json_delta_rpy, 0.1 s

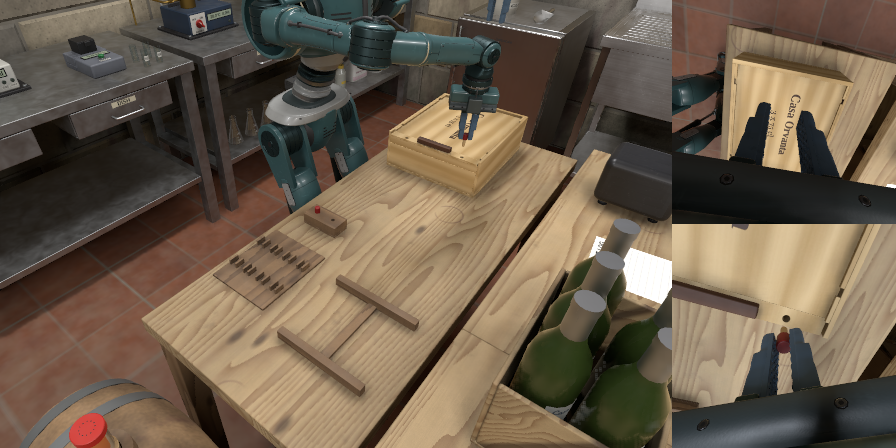R 476 22 973, -1 0 -100, 86 51 -1, 13. L 359 360 1166, -1 0 -100, 100 -1 -1, 26. Base. Camera 891 -1002 1537, -49 60 -63, 77 64 0

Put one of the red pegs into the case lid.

{"right": {"position": {"x": -0.3, "y": -0.1, "z": -2.0}, "grip": 0.00}}
